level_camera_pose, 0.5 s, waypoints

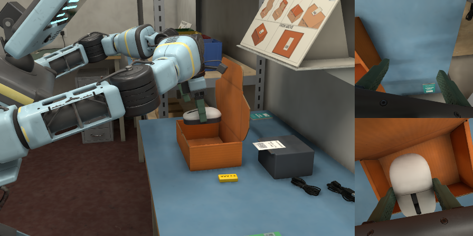R 64 349 1050, 16 99 3, 6 2 -100, 66. L 32 343 1270, 34 94 4, 17 -10 98, 88. Base. Camera 474, -1 32 95, 100 3 0
R516587513516599503506502400066 L508586568534594504517490598088 B500500500

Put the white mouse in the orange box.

R518606520515599503516501401062
